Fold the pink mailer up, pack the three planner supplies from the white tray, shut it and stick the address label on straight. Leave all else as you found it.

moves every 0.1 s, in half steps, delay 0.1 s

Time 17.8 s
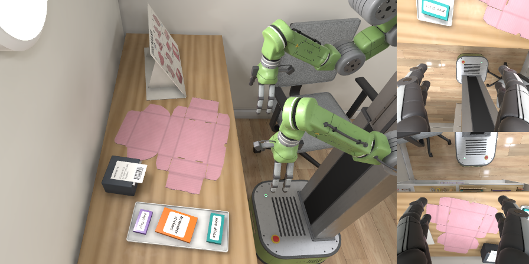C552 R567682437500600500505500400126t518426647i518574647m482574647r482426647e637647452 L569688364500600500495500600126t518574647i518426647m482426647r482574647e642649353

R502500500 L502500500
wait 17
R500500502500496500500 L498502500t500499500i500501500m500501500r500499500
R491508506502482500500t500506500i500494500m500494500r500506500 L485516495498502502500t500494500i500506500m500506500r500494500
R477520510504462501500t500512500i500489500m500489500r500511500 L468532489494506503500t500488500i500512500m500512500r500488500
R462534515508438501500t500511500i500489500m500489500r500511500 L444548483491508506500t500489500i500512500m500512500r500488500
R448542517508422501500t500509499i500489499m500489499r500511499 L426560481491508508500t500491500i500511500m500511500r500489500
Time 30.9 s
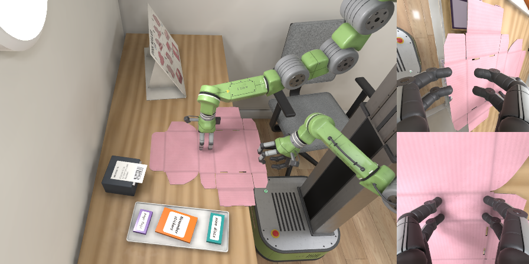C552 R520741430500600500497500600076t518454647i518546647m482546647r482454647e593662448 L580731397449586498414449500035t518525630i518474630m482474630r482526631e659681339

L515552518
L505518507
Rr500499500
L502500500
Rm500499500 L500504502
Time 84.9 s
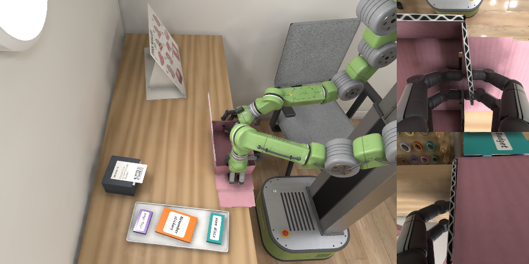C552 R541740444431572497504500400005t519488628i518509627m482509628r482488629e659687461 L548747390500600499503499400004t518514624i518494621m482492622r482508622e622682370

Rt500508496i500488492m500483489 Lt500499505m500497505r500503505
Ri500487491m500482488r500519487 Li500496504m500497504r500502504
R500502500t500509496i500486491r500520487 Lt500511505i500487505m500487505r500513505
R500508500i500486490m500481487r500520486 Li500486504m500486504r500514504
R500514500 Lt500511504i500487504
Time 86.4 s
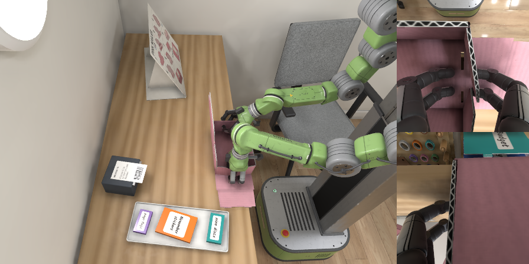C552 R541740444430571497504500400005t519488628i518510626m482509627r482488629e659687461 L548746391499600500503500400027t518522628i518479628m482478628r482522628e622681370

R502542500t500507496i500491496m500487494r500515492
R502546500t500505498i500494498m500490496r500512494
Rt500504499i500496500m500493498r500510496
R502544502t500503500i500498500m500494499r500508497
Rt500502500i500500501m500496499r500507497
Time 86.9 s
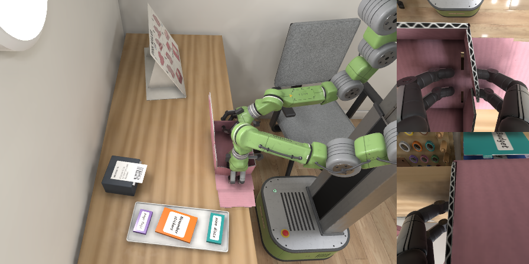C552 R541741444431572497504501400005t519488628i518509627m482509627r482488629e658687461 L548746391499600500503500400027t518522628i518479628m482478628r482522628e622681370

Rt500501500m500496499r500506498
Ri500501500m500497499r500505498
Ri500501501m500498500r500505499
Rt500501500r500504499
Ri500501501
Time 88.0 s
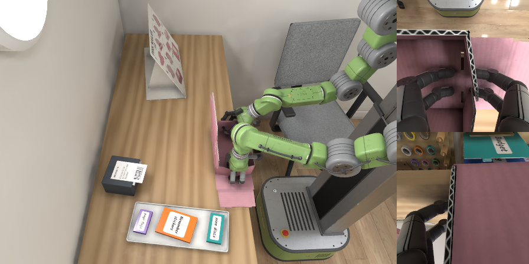C552 R541742444433574498504500400009t519487629i518512628m482510629r482487629e658687461 L548746391499600500503500400027t518522628i518479628m482478628r482522628e622682370

R498492500501500492500i500501500
R496494501502500477500t500498499i500502500m500502499r500498499
R496498499502500467500t500497499i500503500m500502499r500498499
R498500500501500461500t500494500i500506500m500508500r500494500
R498500500501500459500t500495501i500506501m500508501r500494501
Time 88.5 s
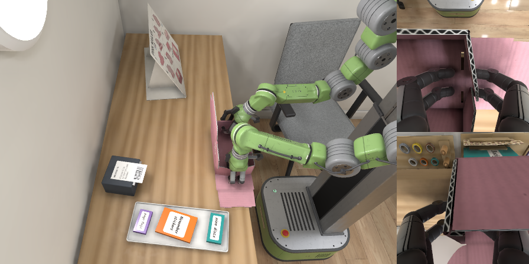C552 R542741444448586498504500400014t519484628i518514628m482512628r482485629e651686460 L548746391499600500503500400027t518522628i518479628m482478628r482522628e622682370

R496500499501500459500t500496502i500505502m500507502
R496500499503500461500i500504502
R498500500503500459500r500499501
R498498500501500459500m500501501r500499501
R498500500501500461500t500505501i500498501m500498501r500502501
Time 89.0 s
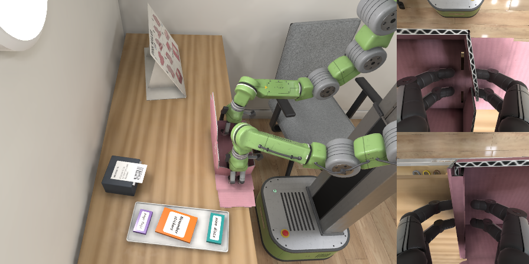C552 R542742444486599499504500400026t519479630i518521630m482520630r482480630e627681456 L548746391499600500503500400027t518522628i518479628m482478628r482522628e622682370

R498504500502500475500t500506500i500495500m500496500r500504500
R498508500i500495500m500495500r500505500 L504516497
R500514500t500503500i500495500m500495500r500505500 L505502495
R500516500t500502500i500495500m500495500r500505500 L507480493
R502516500t500502500i500495500m500495500r500505500 L519444492
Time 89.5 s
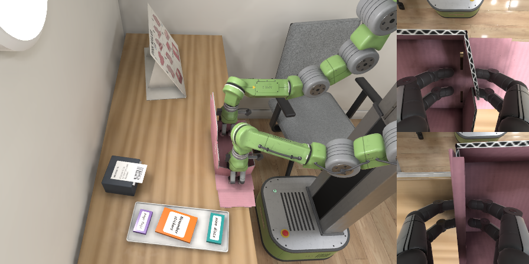C552 R542744445497600500504500400014t519485631i518515631m482515631r482485630e621679455 L548746390500600500503500400031t518524630i518477630m482476629r482524629e622682370

R504514499t500503500i500495500m500495500r500505500 L533416492500506500500t500501501i500498501m500498501r500501501
R506508501t500503500i500495500m500495500r500500501 L539420489500534500500t500501500
R506508501t500498500i500496501m500495500 L526444489498548498500
Rt500500499i500499500m500498499r500502499 L509476494498532498500
Rt500503498i500498499m500497498r500507497 L500498500500510498500
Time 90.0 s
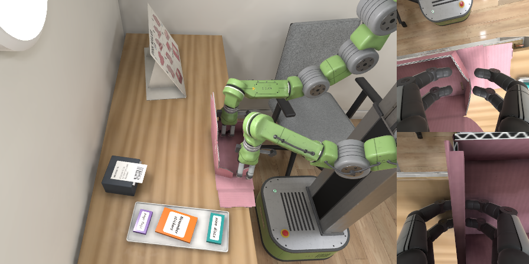C552 R542746444496600500504500400008t519486631i518509630m482509631r482486631e621679455 L555729388499600500480500402035t518526630i518474631m482474631r482526631e628680368

Ri500498499m500497497r500508496
Rm500497498
L502498500
Rr500506498
R502498500
hold
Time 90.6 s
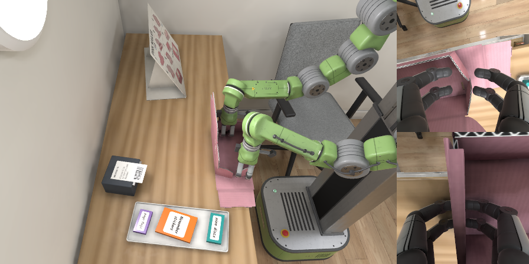C552 R542746444497600500504500400006t519487630i518509629m482509630r482488630e621679455 L554729387500600500479500402035t518526630i518474631m482474631r482526631e628680368

hold
Rr500505497
hold
R502502502 L502498502500502500500
R500504502 L506494499500508500500
R500506502 L507486493500526500500
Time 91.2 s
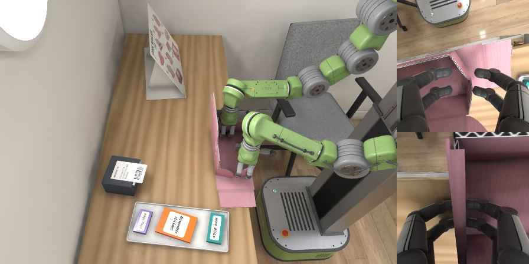C552 R542746444497600500504500400006t519488630i518510629m482510630r482488630e621679455 L555728387500600500476500403035t518526630i518474631m482474631r482526631e628679368

L503478473500560500500
L494480458500590500500
L483498450500604500500
L476518456498606500500
L477536474498604500500
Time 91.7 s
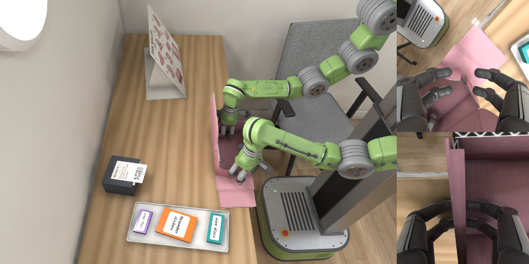C552 R542746444496600500504500400006t519488630i518510629m482510630r482488630e620679455 L552727377500600500415500448036t518526630i518474631m482474631r482526631e627676365

R502506502 L480550491500594500500
L486572501500564500500
L490576514498532502500
L497554539498512502500
L498526557500502502500
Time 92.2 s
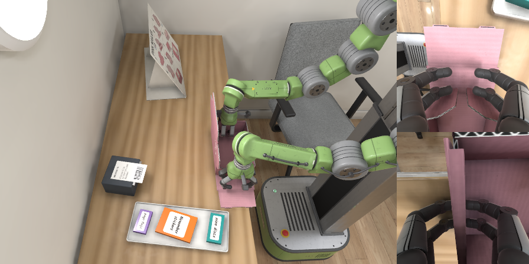C552 R542746444496600500504500400006t519488630i518510628m482510630r482488630e621679455 L548743379501600500400501496036t518526630i518474631m482474631r482526631e624678366

L500510557
L500504547
R502506500 L500502535
L500500524r500501500
hold
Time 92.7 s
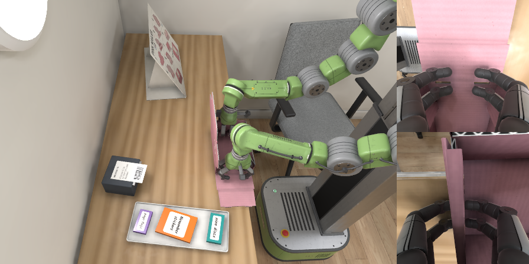C552 R542746445496600500504500400006t519487630i518509628m482509629r482488630e620679455 L547744389500600500400500496036t518526630i518474631m482475631r482525631e622678369

L502498498r500502500
L503498471
L503496449m500499500
L505492436
L504486442
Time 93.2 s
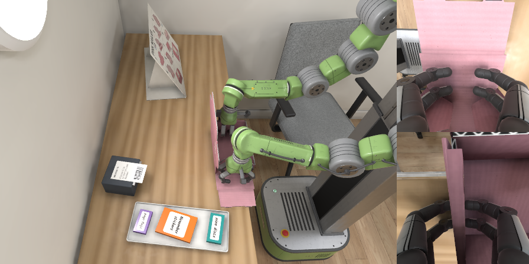C552 R542746445496600500504500400006t519487630i518509628m482509629r482488630e620679455 L548744383500600500400500496036t518526630i518474631m482474631r482526631e623678368

L502490469
L502498491r500499500
Ri500499501m500497499r500506496
hold
hold
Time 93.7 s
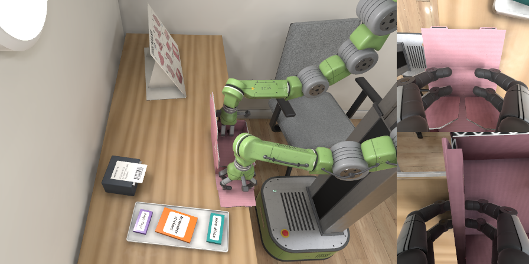C552 R542746445496600500504500400006t519487630i518509628m482509630r482488630e620679455 L548742377500600500400500496036t518526630i518474631m482474631r482526631e625679365

hold
L502498502
L504496501
hold
hold
hold
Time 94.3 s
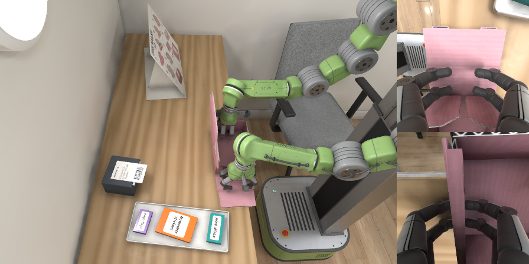C552 R542746445496600500504500400006t519487630i518509628m482509630r482488630e620679455 L549742377500600500400500496036t518526630i518474631m482474631r482526631e625679365

L527500469502492500500t500505500i500495500m500495500r500505500
L552500442506480499500
L559500446516448497500
L553500466525418493500
L544498476530404486500
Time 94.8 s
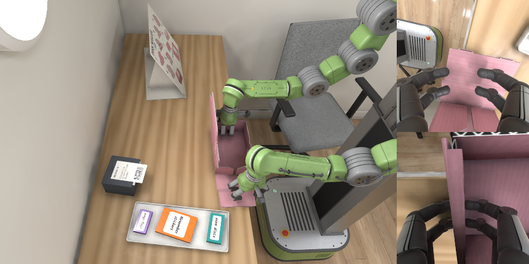C552 R542746445496600500504500400006t519487630i518509628m482509630r482488630e620679455 L558742368500600509405502469045t518531630i518470631m482469631r482530631e634681362

L539496479531400480500
L533494478530402474500
L530492474531404468500
L525490471530408462500
L519494470527416460500
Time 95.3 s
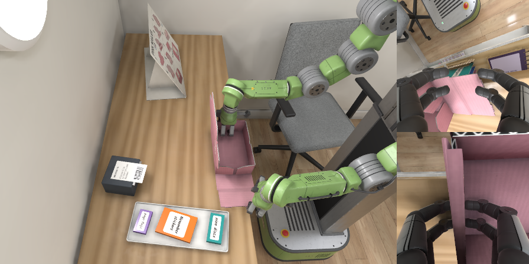C552 R542746445496600500504500400006t519487630i518509628m482509630r482488630e620679455 L568740361501592540478539410046t518531630i518469631m482469631r482531631e642684357

L509516484520448474500
L504538501508482490500
L501540518502498500500
L500530533502500502500
L498514543502500502500
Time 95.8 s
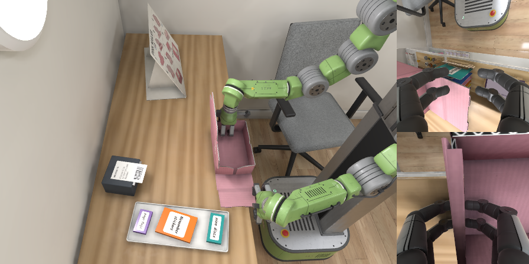C552 R542746445496600500504500400006t519487630i518509628m482509630r482488630e620679455 L569747363501587549505549413046t518531630i518469631m482469631r482531631e641686356

L498500545
L500480533490500500500
L499464518478500500500
Rt500503498i500500502r500506497 L499456514471500499500
L495450517469500498500
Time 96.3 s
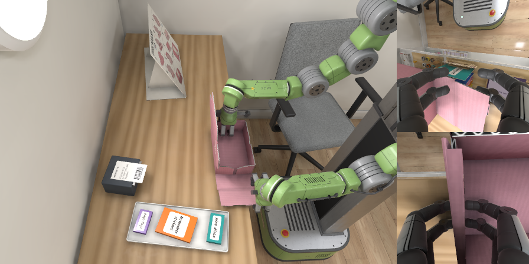C552 R542746445496600500504500400006t519487630i518509628m482509630r482488630e620679455 L569743370501592540505540408046t518531630i518469631m482469631r482531631e644687358

R504506499 L488446525469500498500
L484448533473502499500
L481450542479502498500
L481454550486500499500r500498499
L480458559492500499500
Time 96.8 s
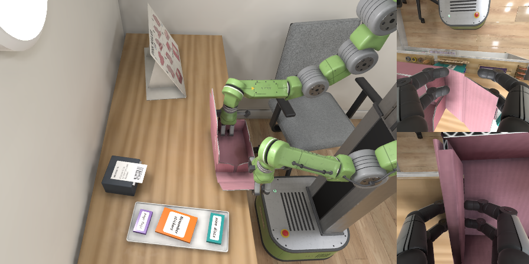C552 R542746445497600500504500400006t519487630i518509628m482509629r482487630e620679455 L564728379502599515505515401046t518531630i518469631m482469631r482533631e638683362

L482462566r500497499
L483470572
L484480578r500497499
L483492582r500496499
L485498572
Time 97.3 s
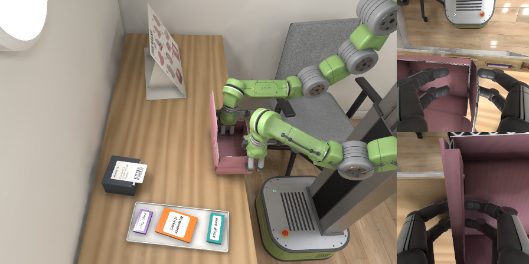C552 R542746445496600500504500400006t519487630i518509628m482509629r482488630e620679455 L560722396503599514505514401046t518531630i518469631m482469631r482532631e631680367

L488492512
L493484448t500499500r500492499
L496484409506502501500r500494499
L493488398513502502500
L490484400522500500500
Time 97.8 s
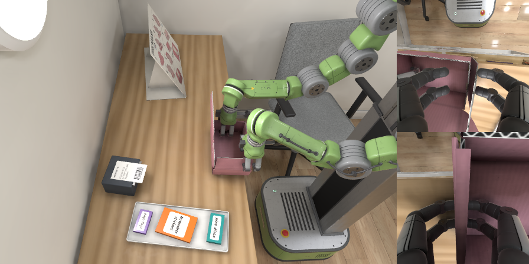C552 R542746445496600500504500400006t519488630i518510629m482509630r482487630e620679455 L557719387502598518504518402045t518531631i518469631m482469631r482528630e629679365

L489478404529500501500r500501500
L484484401531500502500r500503501
L480496400531500500500
L478520404529500501500
L480538414523500502500
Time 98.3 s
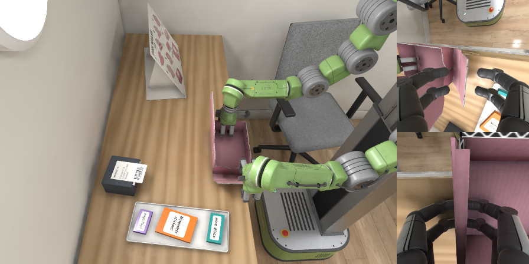C552 R542746445496600500504500400006t519488630i518510629m482509630r482487630e620679455 L552717362501589545504545411045t518531631i518469631m482469631r482530631e624677352

L489530449513500502500
L497512482
hold
hold
hold
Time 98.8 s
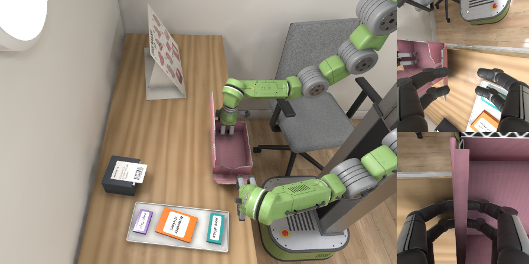C552 R542746445496600500504500400006t519488630i518510629m482509630r482487630e620679455 L550721355501586551504551414045t518531631i518469631m482469631r482531631e622677349

L502498502
Rt500506496i500494498m500493496r500513492 L489522496
Rt500511493i500486493m500485491r500520486 L467564484498504502500
Rt500514490i500481489m500480486r500524482 L463568499500506502500
Rt500513491 L480530534
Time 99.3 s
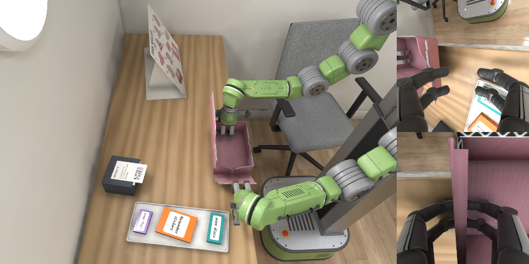C552 R542746444496600500504500400005t519489629i518509628m482509629r482488630e620679455 L545731353502586551501551414045t518531631i518469631m482469631r482531631e616677347

L497492562495498505500
L503472571486496511500
L503472571480494514500
L501478573476492515500
L501492573480494514500
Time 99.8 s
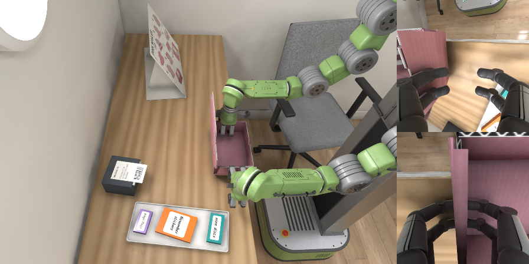C552 R542746444496600500504500400005t519489629i518509628m482509629r482488630e620679455 L544727369494591541501541409045t518531631i518469631m482469631r482531631e622680354

L499508571
L500520569
L500520567500500500500
L502516565i500498500
L503514560i500494502
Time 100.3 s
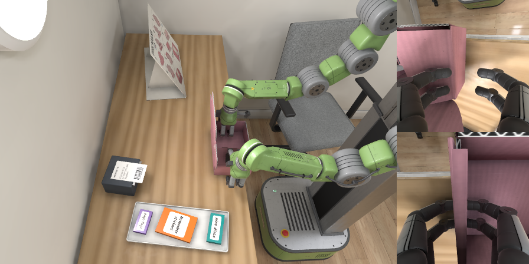C552 R542746444496600500504500400005t519489629i518509628m482509629r482488630e620679455 L543730388489593534501534406039t518531631i518476627m482470630r482531631e626683362

L503522548498500500500i500491504
L502534524496500503500i500492504
L501534506494496509500t500494500i500503502m500505500r500495500
L500524498489492520500i500500501
L500512498487492527500i500501500m500505500r500495500
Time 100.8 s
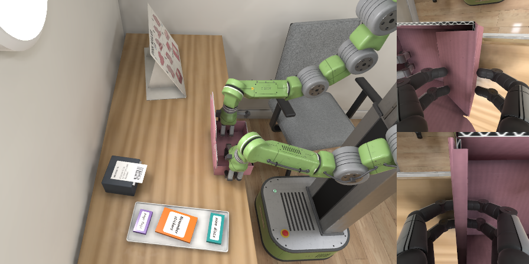C552 R542746444496600500504500400005t519489629i518509628m482509629r482488630e620679455 L543736394485594530501531405044t518529631i518468631m482471631r482529631e628684364

L500508498485492529500t500501500m500505500r500495500
L499510496485494529500t500499500i500505499m500504499r500496499
L499510494483494530500t500496498i500512497m500508497r500492496
L499508494483494530500t500498499i500507498m500503498r500497498
L497506496485496531500t500497499i500507499m500503499r500496499
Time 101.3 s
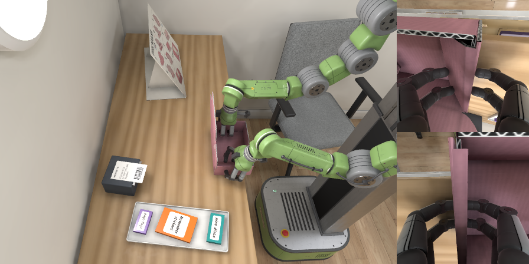C552 R542746444496600499504500400005t519489629i518509628m482509629r482488630e620679455 L542739393457589514501516401036t518524629i518473629m482480629r482521629e643689364

L498504498488496525500t500498500i500505500m500502500r500496500
L500502498494498513500t500497499i500506499m500503499r500495499
Lt500496499i500507498m500505499r500494498
Lt500495499i500508498m500506499r500493498
R500500500500500500500 Lt500495500i500509498m500506499r500492498
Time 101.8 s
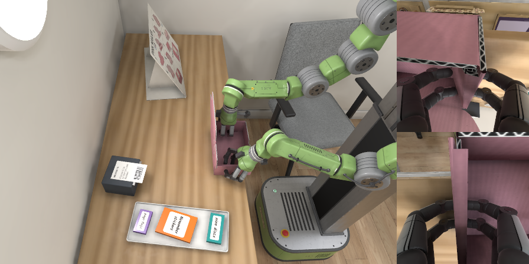C552 R542746444496600500504500400005t519489629i518509628m482509629r482488630e620679455 L541739392447584509501511401029t518521629i518476629m482483628r482519629e648690363

Lt500495499i500509497m500506498r500491497
R502500500 Lt500494498i500508497m500507497r500490496
Lt500494498i500508498m500507497r500489496
Lt500493497i500508497m500508496r500488495
Li500509497m500509496
R504502497 L503502504495500507500m500508496
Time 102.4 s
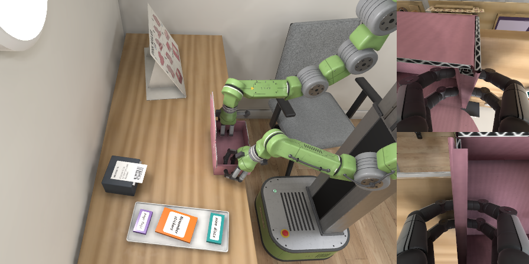C552 R542746445497600499504499400004t519489629i518509628m482509629r482488630e620679455 L541739392447584509501511401022t518518629i518481629m482486628r482517630e648690363

R506504497 L503502504489498518500t500496498i500505498m500505498r500492496
R508506497502498502500 L503506504485498527500t500498499i500502500m500502499r500494497
L501508504485500529500i500501501
R508506497500498500500 L500508502489500520500t500494497i500509497m500507496r500487492
L500506498t500490496i500516493m500512493r500481488
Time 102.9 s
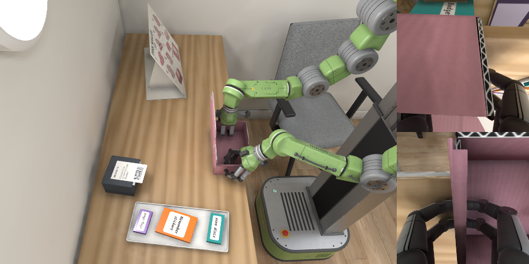C552 R542746445496600500504500400004t519489629i518509628m482508629r482488630e620679455 L540739392432573500501501400024t518518628i518478629m482487628r482518631e654691361

L501504496497500505500i500518492r500480487
L501504494i500518492m500513493r500480487
L501504492t500491496i500518491m500514492r500480486
Rt499513492r501525481 L502504489t500491496i500517492m500514492r500480486
Lm500514493r500480486
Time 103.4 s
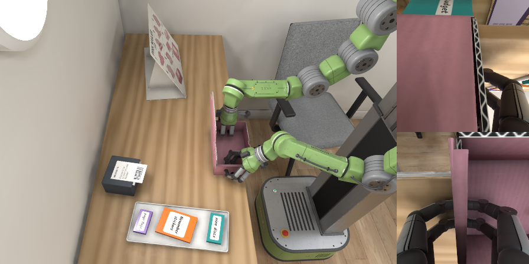C552 R542746445496600500504500400004t519489629i518509628m482508629r482488630e620679455 L540740391431572500501501400013t519514627i518485628m482489626r482514629e655691361

Lt500494498i500511495m500514493
Lt500491498i500513494m500517492r500479487
Li500514493m500518492r500479486
Li500514492m500518491r500479485
Lt500491496m500519489r500479483
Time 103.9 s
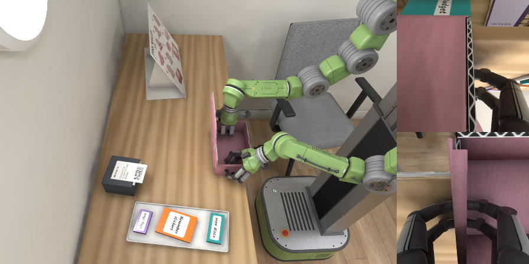C552 R542746444496600500504500400004t518489630i518509628m482508629r482488630e620679455 L541740390431572499501500400005t519511627i518490627m482490627r482511629e655691361

Li500515490r500478483
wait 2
L498508500
Ri500482491r500524483 L498516500
L500522500t500492497i500514491m500518490r500479484
R504506499 L500528500t500491495i500513492m500517490r500481487
Rt500512492i500483491m500481487r500524482 L500534500
L502538498
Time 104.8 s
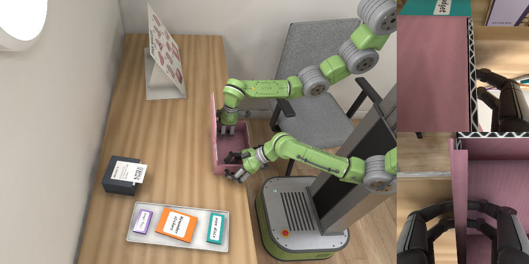C552 R542746444496600500504500400004t518489630i518509629m482508630r482488630e620679455 L540740390430571499501500400005t519511627i518490626m482490627r482511629e655691361

hold
hold
hold
R502494498t501515489i500478486m500477482r500527477 L502518498t500487493i500517490m500521487r500477484
R500484498t501516488i500477485m500476480r500528475 L500504498t500487492i500518489m500522486r500475483
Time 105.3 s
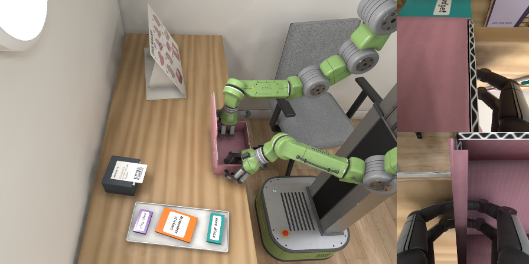C552 R542746444496600500503500400005t518489630i518509629m482508630r482488630e620679455 L540741390430571500501500400005t519511627i518490626m482490627r482512628e655691361

R486484492 L488502492i500518487m500522485r500475482
R472490483m500475480 L471502485500500500500t500487491i500519487
R455496474 L453502476
R441498468 L442502470
R433496466 L435502467
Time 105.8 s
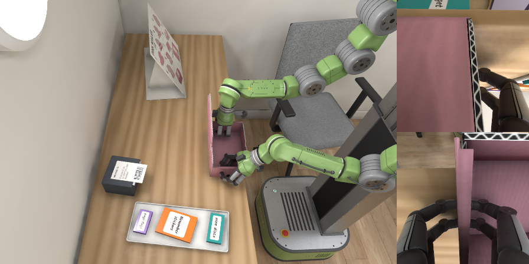C552 R536744442497600500504500400004t519489630i518509629m482508630r482488630e614677454 L534740387431572500501501400005t519511628i518490627m482490627r482512629e651691362

R430496464 L433502466
R432498464 L433502466
R435496465t499513492i500481489m500480486r500523483 L437502467t499490493i500515490m500518489r500480487
R448496471500496502500t500504497i500493497m500492496r500509495 L450502473t500496498i500506497m500507497r500492496
R463496478t500499500i500499500m500500501r500500501 L464502480t500501500i500500501m500500501r500500501
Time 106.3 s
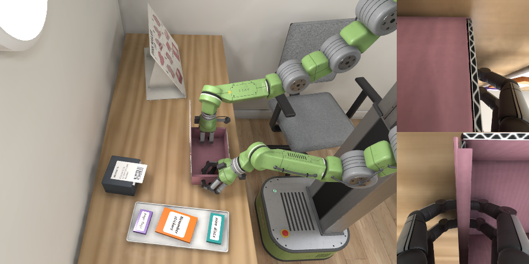C552 R517744432497600500504500400004t519489630i518509629m482508630r482488630e591664447 L515740377431572500501501400005t519511628i518490627m482490627r482512629e634688364

R482496489t500498500i500501500m500501500r500499500 L482502491498500500500i500499500m500499500r500501500
Rt500498500i500502500m500502500r500498500 Lt500502500i500498500m500498500r500502500
R502498500t500498499i500503499m500503499r500498499 Lt500503500i500497500m500497500r500502500
R504492499r500499499 L504496501t500507501i500493501m500493501r500506500
R512456500t500493500i500509500m500509500r500493499 L514460501t500513503i500485502m500487502r500513500
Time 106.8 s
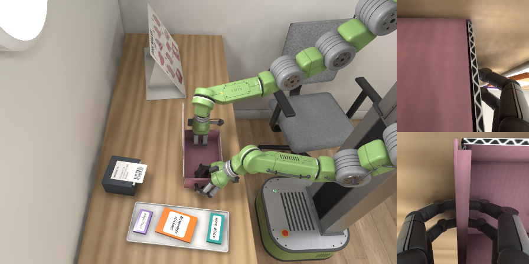C552 R513744430496600500505500400010t519486630i518511629m482510630r482485631e588661446 L511741375431572499501500400009t519513628i518488627m482489628r482514629e631688364

R523420504t499488501i500513501m500514501r500488500 L524422500496504501500t500516502i500482503m500483502r500517501
R531404515t499490501m500513501r500490501 L529416501477528496500i500487502m500486502r500513501
R532408529500498498500i500508501 L529430501453554490500r500507501
R523430557500482500500m500504500 L528444499441570488500
R515454583502462502500 L528454499437578487500
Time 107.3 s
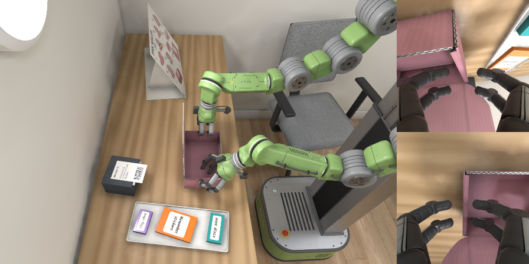C552 R518725432495600500506500400034t518475631i518524630m482524631r482474631e597664448 L517725375433574500481484403044t519530630i518470630m482471630r482530630e635687364

R516472597504448501500 L533460500437584487500
R520478600505442503500 L536460499437586487500
R536472595505440503500 L543462500441588488500
R548464587505438505500 L547466500443588488500
R557458579507438505500e554488527 L548468497445590490500e500494500
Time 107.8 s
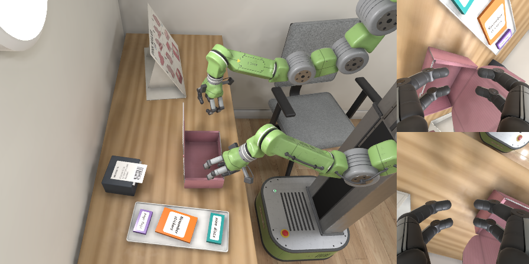C552 R523716456492600499550503413036t518474631i518526630m482526631r482474631e605665458 L526715375443582504423448464046t519531630i518469630m482470630r482531631e636684363

R562454572509440504500 L548470497447592489500
R564452570509440504500 L546472498450594491500
R565452567509438502500 L544472498452594491500
R565452567509438502500 L544470498455596490500
R563452568509440504500 L547470500458596491500
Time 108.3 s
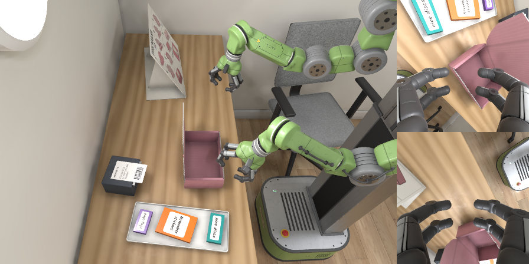C552 R539703475486599499588512455036t518474631i518526630m482526631r482474631e621662464 L539708375454589506429459557046t519531630i518469630m482470630r482531631e638682363

R565452567511440504500 L546470498460598493500
R562454562511444504500e530498509 L546470498462600493500
R540470539506464501500 L546470498466600494500
L542474498471594495500
R502502502502498498500 L526484499481560495500
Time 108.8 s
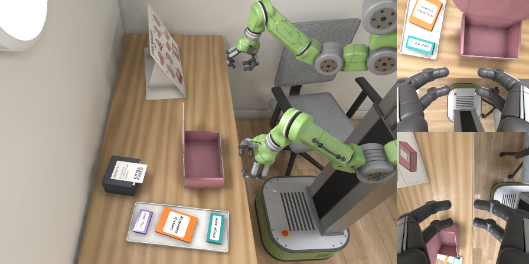C552 R554692491481598499598519502036t518474631i518526630m482526631r482474631e632659466 L551700374466594509504492600046t519531630i518469630m482470630r482531631e641676362

R500500500
hold
L502498500500500500500
hold
hold
